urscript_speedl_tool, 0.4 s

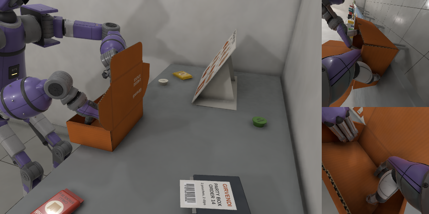R -197 468 675, 0 100 -1, 99 0 13, 60, tips 16 10 124, 21 83 125, 4 86 125, -13 86 122. L -130 459 860, 62 77 -15, 28 -4 96, 3, tips 18 -47 123, 21 -65 124, 4 -66 123, -13 -66 121. Base. Camera 1336, 0 47 88, 100 0 0

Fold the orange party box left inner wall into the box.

speedl(in_tool([0.007, -0.013, -0.119, 0.00, 0.00, 0.00]), a=5) # right
rq_move(71) # right
set_thumb([0.003, 0.002, 0.000]) # right
set_index([0.000, 0.003, 0.001]) # right
set_middle([0.000, 0.002, 0.000]) # right
set_ring([-0.001, 0.003, 0.000]) # right
speedl(in_tool([-0.020, 0.002, -0.024, -0.02, 0.08, -0.02]), a=5) # left
rq_move(255) # left
set_thumb([0.000, 0.000, 0.000]) # left
set_index([0.000, 0.000, 0.000]) # left
set_middle([0.000, 0.000, 0.000]) # left
set_ring([0.000, 0.000, 0.000]) # left
set_base([0.000, 0.000, 0.000])
